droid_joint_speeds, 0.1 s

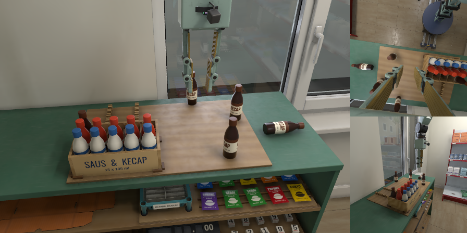R joints 33 37 107 2 36 -35, 654 -393 275, 1 2 -100, 0 100 2, 42. Torso joints 225. Base. Camera -77 -256 647, 83 -7 -55, -10 -99 -2

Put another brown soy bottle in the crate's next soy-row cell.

[0.29, 0.22, -0.22, 0.00, 0.00, -0.29, 0.76, 0.000, 0.000, 0.000, 0.00]
